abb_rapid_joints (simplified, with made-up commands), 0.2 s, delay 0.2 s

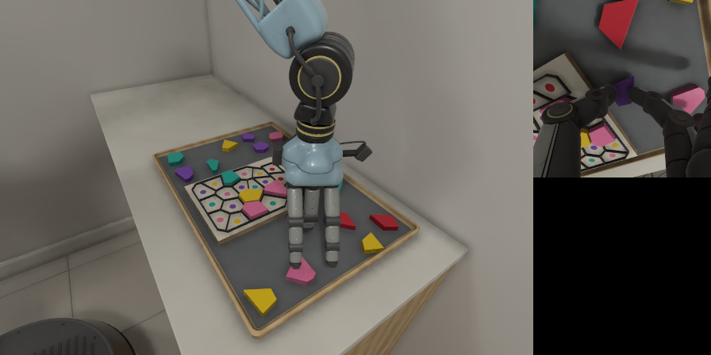R joints -11 58 -32 95 44 41 71, 756 -136 52, 0 0 -100, -41 -91 -1, 13, tips 0 -18 176, 30 112 167, 0 18 179, -30 113 166. Torso joints 581. Camera 509 -448 444, 37 70 -62, 89 -45 2
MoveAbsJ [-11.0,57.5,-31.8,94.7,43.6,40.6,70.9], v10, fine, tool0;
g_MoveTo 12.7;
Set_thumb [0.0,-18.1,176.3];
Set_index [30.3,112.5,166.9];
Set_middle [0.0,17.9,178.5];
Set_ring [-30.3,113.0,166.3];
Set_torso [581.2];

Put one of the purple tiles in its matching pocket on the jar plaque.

MoveAbsJ [-9.9,53.4,-28.4,96.0,36.9,40.1,55.2], v100, fine, tool0;
g_MoveTo 0.0;
Set_thumb [0.0,-4.1,170.4];
Set_index [30.3,99.6,174.6];
Set_middle [0.0,-2.9,169.5];
Set_ring [-30.3,100.1,174.5];
